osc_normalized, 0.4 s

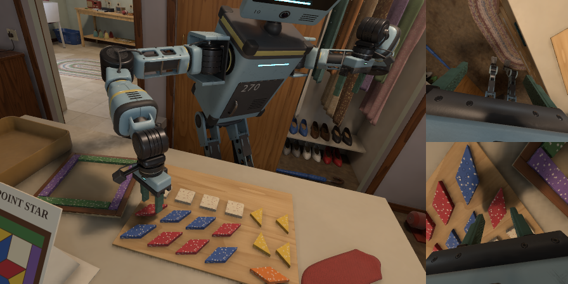R 371 -585 825, 0 -1 -100, -95 -32 0, 51. L 406 149 1112, 0 0 -100, 0 -100 0, 110. Base. Camera 859 -741 1362, -69 49 -53, 52 85 11

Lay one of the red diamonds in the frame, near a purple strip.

[0.000, -0.006, -0.067, 0.009, 0.005, -0.007, 0.07, 0.000, 0.000, 0.000, 0.000, 0.000, 0.000, -1.00, 0.000, 0.000, 0.000]
